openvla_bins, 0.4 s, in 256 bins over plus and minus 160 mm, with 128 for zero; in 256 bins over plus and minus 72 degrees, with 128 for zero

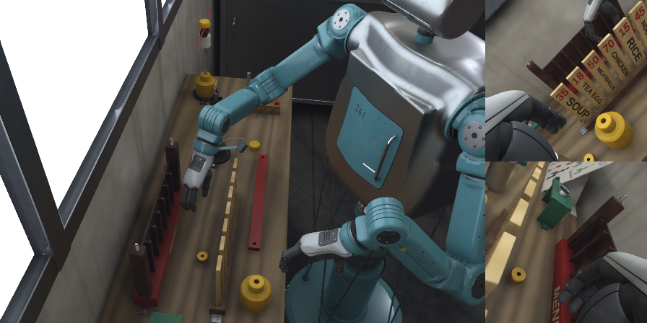R -119 103 1273, -4 74 68, -51 57 -65, 44, tips 15 17 125, 22 76 126, 4 77 125. L 150 226 1000, -4 74 68, 98 15 -11, 96, tips 15 12 123, 21 -106 124, 4 -106 125. Base. Camera 1065, 4 -74 -68

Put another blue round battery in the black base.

127 101 166 128 132 132 117 128 128 128 128 128 128 128 128 128 128 128 128 128 128 128 255 128 128 128 128 128 128 128 128 128 128 128 128
